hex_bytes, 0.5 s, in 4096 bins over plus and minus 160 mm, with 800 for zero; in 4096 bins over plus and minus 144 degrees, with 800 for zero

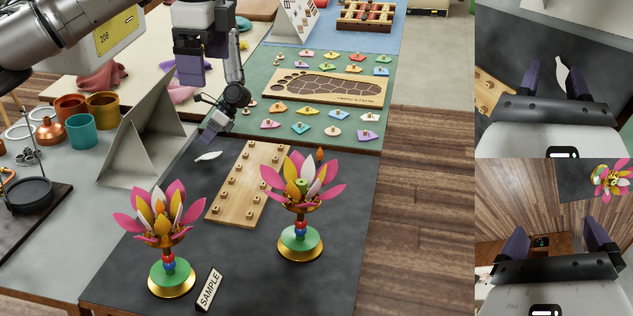R -65 325 753, 0 100 0, 31 0 95, 94. L -145 902 1479, -62 72 -31, 4 43 90, 47. Base. Camera 975, -3 55 83, 100 5 0

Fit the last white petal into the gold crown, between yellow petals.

80080080080080080000073C88E86882085A6357F3800800800
